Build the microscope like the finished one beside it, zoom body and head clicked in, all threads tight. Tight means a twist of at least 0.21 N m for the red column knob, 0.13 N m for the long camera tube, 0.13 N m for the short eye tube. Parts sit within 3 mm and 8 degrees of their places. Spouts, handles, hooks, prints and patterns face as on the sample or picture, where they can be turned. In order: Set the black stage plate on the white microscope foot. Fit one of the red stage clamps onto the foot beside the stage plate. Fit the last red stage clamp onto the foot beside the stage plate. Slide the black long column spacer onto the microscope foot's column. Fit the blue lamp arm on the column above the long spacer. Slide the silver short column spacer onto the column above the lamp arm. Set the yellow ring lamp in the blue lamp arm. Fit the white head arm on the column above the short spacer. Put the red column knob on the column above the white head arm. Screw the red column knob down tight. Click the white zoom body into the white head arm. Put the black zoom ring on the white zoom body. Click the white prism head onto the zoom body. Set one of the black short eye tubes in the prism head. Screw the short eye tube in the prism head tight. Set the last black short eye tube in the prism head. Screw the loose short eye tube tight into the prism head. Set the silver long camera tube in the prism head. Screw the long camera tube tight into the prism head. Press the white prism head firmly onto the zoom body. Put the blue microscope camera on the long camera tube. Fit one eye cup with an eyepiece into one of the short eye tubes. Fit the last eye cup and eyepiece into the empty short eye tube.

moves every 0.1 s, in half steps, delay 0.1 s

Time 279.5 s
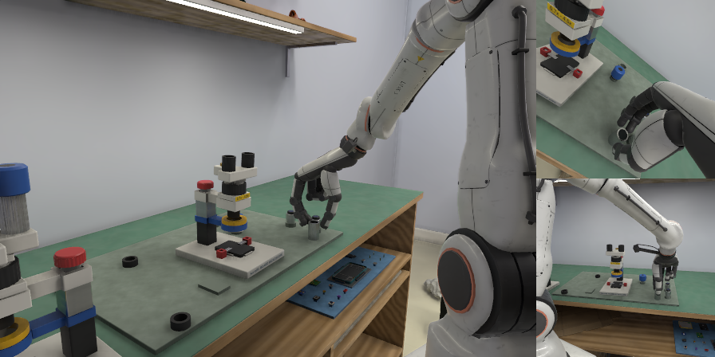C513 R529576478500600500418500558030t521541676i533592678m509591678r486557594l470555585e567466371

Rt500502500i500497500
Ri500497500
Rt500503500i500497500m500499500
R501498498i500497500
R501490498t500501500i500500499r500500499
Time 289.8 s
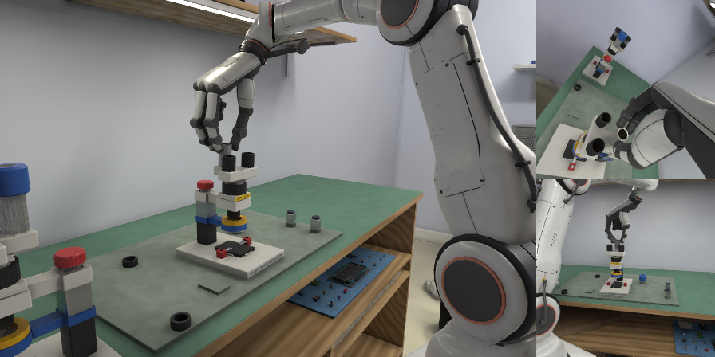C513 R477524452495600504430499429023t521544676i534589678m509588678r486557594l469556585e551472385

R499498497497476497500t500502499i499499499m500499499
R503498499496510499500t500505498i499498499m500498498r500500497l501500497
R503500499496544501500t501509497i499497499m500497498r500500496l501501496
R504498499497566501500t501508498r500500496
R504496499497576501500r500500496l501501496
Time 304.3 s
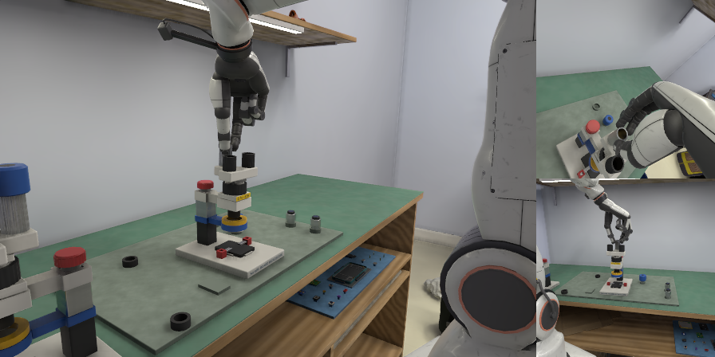C513 R478524451494600503517498598019t522546676i534588678m509586676r485561580l469560572e566464354

R501500498494590498500
R501500498494584500500
R502500501494582500500
R502500501496558499500
R503500499496524499500
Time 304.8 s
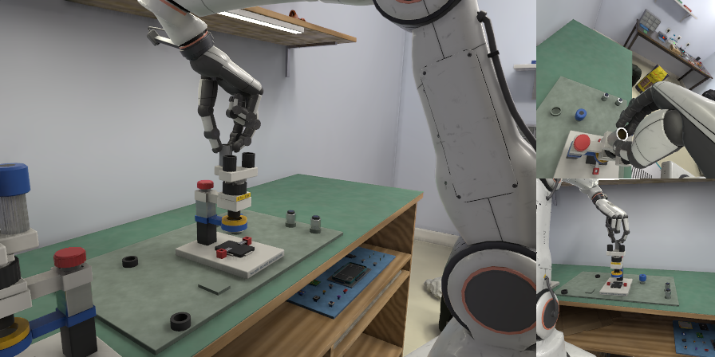C513 R477525451495600504583502555019t521546676i534587678m509585676r485561580l469560572e544469368

hold
Rt503507498i499494498m500500501
Rt503509498m499500500
R503500499498508499500
R503498499497520501500t501508498m500499499
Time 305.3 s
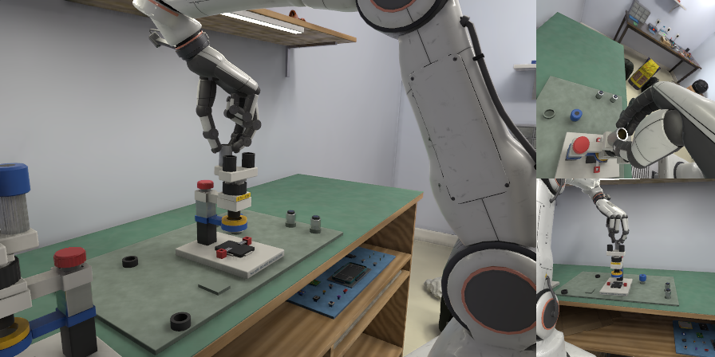C513 R477525451496600503587502550019t522546676i534587678m508585677r485561580l469560572e540470371

R503498499497520501500t500503499i499497499m501500500
R504500499t500499500i500499500
R504498499500502500500t500499500i500501500m500502501
R504498499500498500500t500498500i500502500m500503501
R504498499501476498500t500498500i500503500m500503500
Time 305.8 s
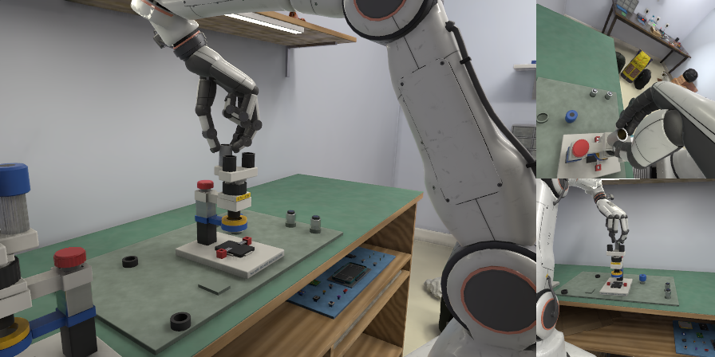C513 R477524451496600503591503540022t522544676i534588678m509586677r485561580l469560572e537472374

R504498499503444499500t500498500i500503500m500503500
R504496499502428501500
R504496499504420501500i500502500m500502500r500499502l500499502
R503498499504412499500m500502501r501496505l500497504
R503496499506410500500r501496505l500499503
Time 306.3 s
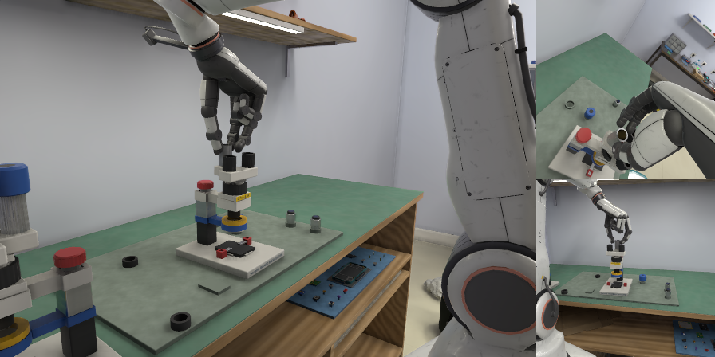C513 R477525451497600502553500585028t522542676i534592678m509590677r485560581l468559573e550466364

R504496501506406502500r501498508l501497505
R504496499506410502500m500501500r500500507l502497505
R503496499506422502500t500499500l502497505
R502496501503432503500i499499500r499500503l501499503
R502496501503440503500r500500503l500500502
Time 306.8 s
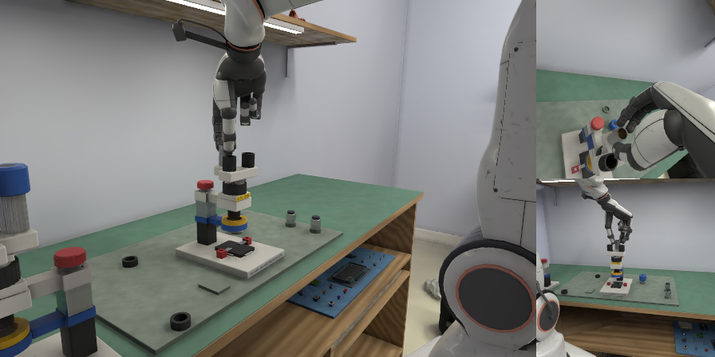C513 R478525451498600502475498597030t522541676i534593678m509592678r486557591l470554581e569464352

R502496501503442503500l500500502
R502496501503446503500r500500502l500501502
R503496503504448501500
R501498503504448501500l500501501
R499498502501448503500
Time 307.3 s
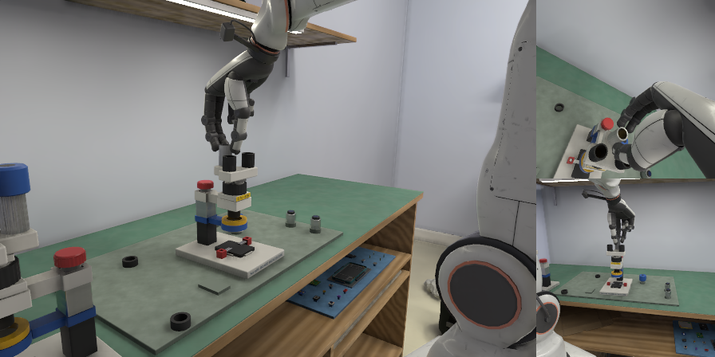C513 R478525452497600503429496570030t521541676i533592678m509592678r486557594l470555584e571464349

R502496501501448503500
R502498501502446501500
R499496502502446501500
R499498502500440500500
R500500500500432500500
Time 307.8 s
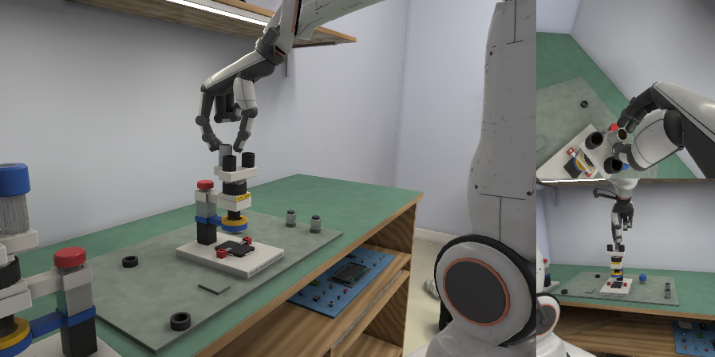C513 R477524452496600504403496526030t521541676i533592678m509592678r486557594l469555584e566464356

R499500502500428500500
R499498502501424498500
R500498500501420498500
R499500497501418498500t500503500i500496500m500496500
R498500499501422496500t500505500i500495500m500495500
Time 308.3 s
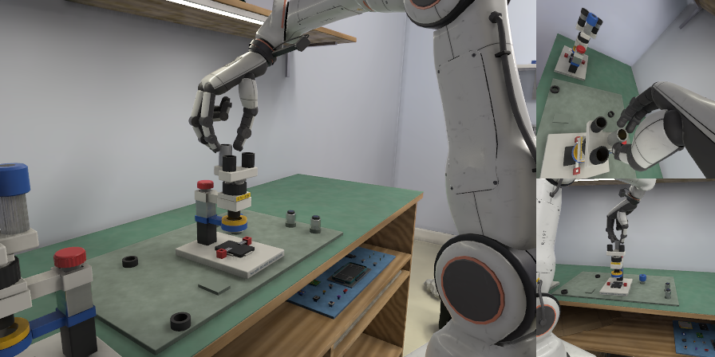C513 R477524452495600504411498455030t521541676i533592678m509592678r486557594l469555584e556468375

R498500499499428496500i500494500m500495500
R499498497499438497500t500504500m500497500
R499500497499466497500t500501499i500498499m500500499
R501500498497500497500t500505498i500497498m500499499r500500497l501500498
R503500499496534499500t500509497i499495498m500497498r500500496l501501496
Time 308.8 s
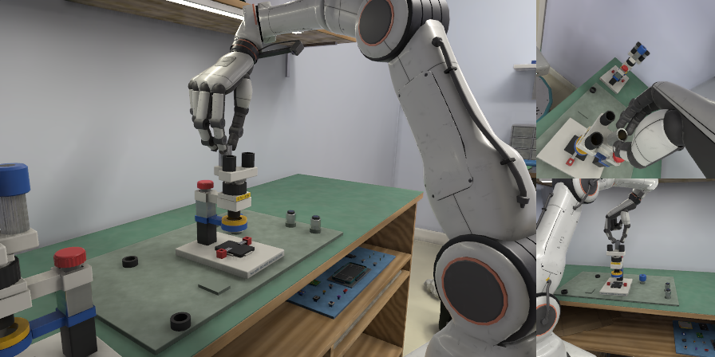C513 R476524452495600504444500417021t522544676i534587678m509586677r486557594l469555584e546476392

R504498499496560501500t501509498m500497499r500500496
R504496499497572503500r500500496l501501496
R503496499499580504500r500500496l501501497
R504496499499584504500r500500496l501501497
R504498499501582504500r500501496l500501497
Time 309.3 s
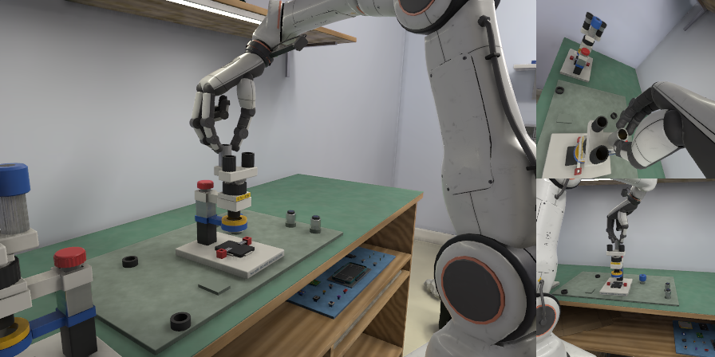C513 R477525452497600502406498465019t521546676i534587678m509586677r486557587l470557578e555469379

R505498498501578504500
R503496497501572504500m500497499r500501496l500501497
R503496499501566503500
R503498497501558503500i499494498r499501497l500501497
R505498498501556503500
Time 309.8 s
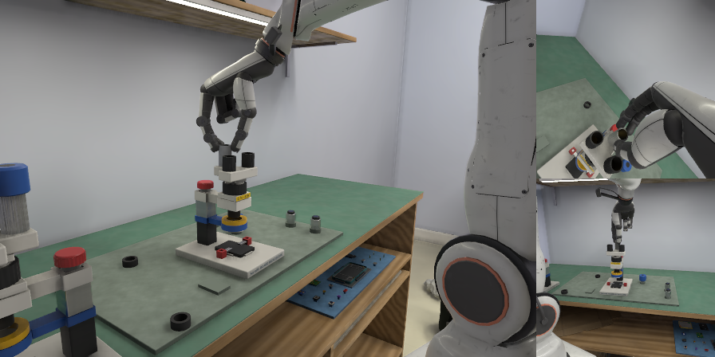C513 R477525452497600501406496533019t521546676i534587678m509586677r486558582l470558574e565464358

R503498497502556501500r499502498
R503498499502554501500
R503498499500554500500
R503498499500552500500t502507499r500502499
R503498499500552500500
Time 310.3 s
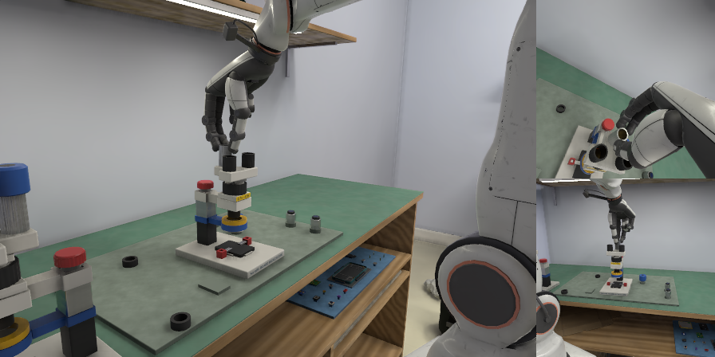C513 R478525452496600501435496576019t521546676i534587678m509586677r486560580l469559572e571464349

R503498497500556500500
R501500498500558500500
R501500498498560499500
R503498499498566499500
R503500499498578499500
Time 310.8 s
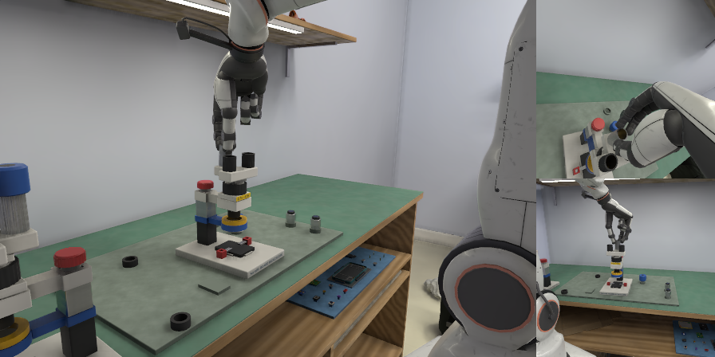C513 R478524451495600502486497599019t522546676i534587678m509586677r486561580l469559572e571464351

R501500498496588501500
R501500498496590501500
R501500498494590498500
R501500498494586498500
R502500501494580500500
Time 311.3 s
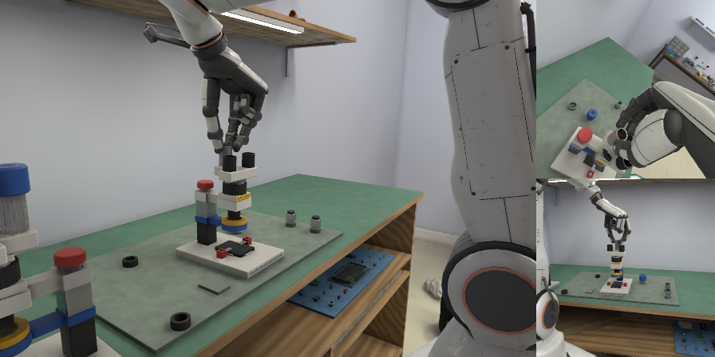C513 R477524451495600504564500577019t523546677i534587678m509585677r486561580l469559572e553466363

R503500499494576500500t500507498i499495499
R503500499494552500500t500503499i500498500m500499500
R503502499496522499500t501500500i500501500m500501500
R504500499t500499500i500501500m500502500
R503500499498496499500t500499500i500502500m500502500
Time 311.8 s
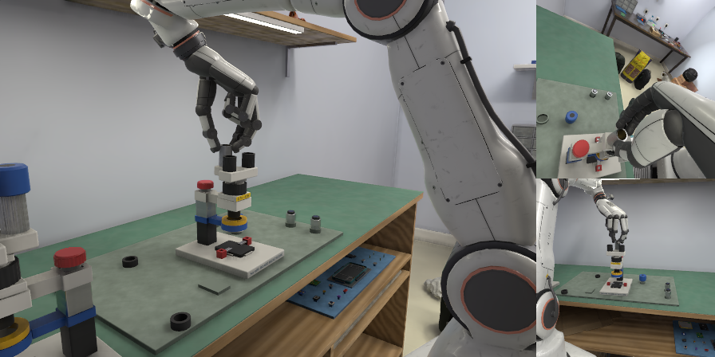C513 R477524451496600504592502540021t523544677i534588678m509586677r486561580l469559572e537472373

R504500501498472499500t500498500i500503500m500503500
R504500499501442498500t500497500i500503500m500503500
R505496498504426499500
R504496499504418501500
R504496501504412501500m500502501r500497504l501498505
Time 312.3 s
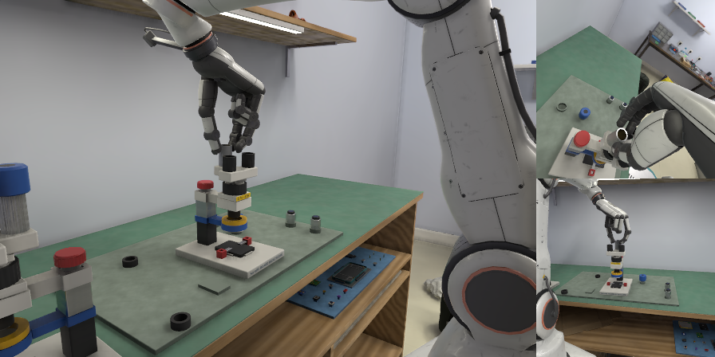C513 R477525451497600502565500576028t523541677i534591678m509590677r486561580l469559572e546468367

R504496499504408501500t499500500r501496506l500498505
R503496499506408502500i500501500m500502501r500499507l500498508
R503496499506412502500r500499504l500499506
R503496499506426502500r499500503l500500504
R502496501503436503500r500500503l501500502
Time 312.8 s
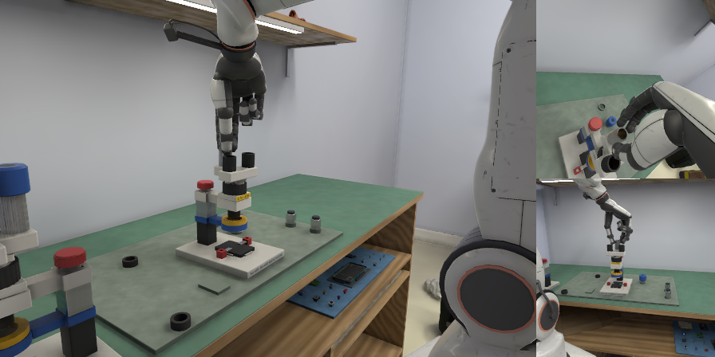C513 R478525451498600502486498599030t522541677i534592678m509592678r486558587l469556581e567464353

R502496501503440503500r500500503l501500502
R504496501503442503500r500500503
R504496501503446503500r500500503l501499502
R501496503503448503500r500500503
R501498503504448501500r500499502
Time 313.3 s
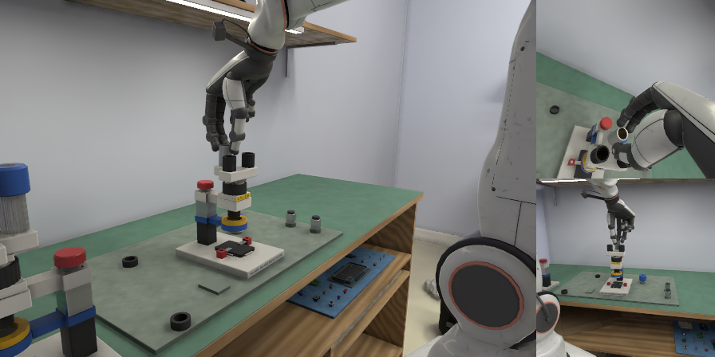C513 R478525451497600502436496577030t522541677i534592678m509592678r486558592l470556584e572464349

R501496503502446501500
R499496502501448503500
R499498502501446503500
R500498500502446501500
R499498502502440501500
